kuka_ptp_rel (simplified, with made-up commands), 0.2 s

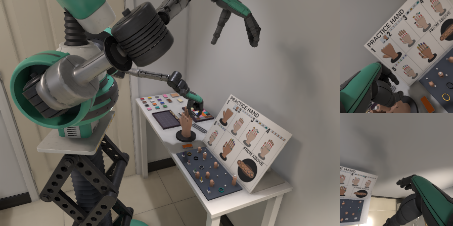R joints 123 16 -83 79 -96 95 -118, 492 14 630, 0 0 -100, 100 0 0, 96, tips 15 -12 123, 21 106 124, 4 106 125, -13 107 122, -28 104 102. L joints -15 59 0 123 28 -64 46, 413 351 188, 1 1 -100, -97 -23 -2, 8, tips 15 -31 124, 16 -64 125, 7 -44 74, -10 -40 66, -21 -39 60. Torso joints 377. Base. Camera 336 -772 792, -4 88 -47, 100 5 1

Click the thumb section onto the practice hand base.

R: PTP_REL {A1 -0.01, A2 -0.04, A3 -0.01, A4 -0.14, A5 0.00, A6 -0.02, A7 -0.09}
L: PTP_REL {A1 9.32, A2 -4.90, A3 -10.49, A4 -4.17, A5 -2.76, A6 0.40, A7 -3.34}
L: GRIP(7.4)
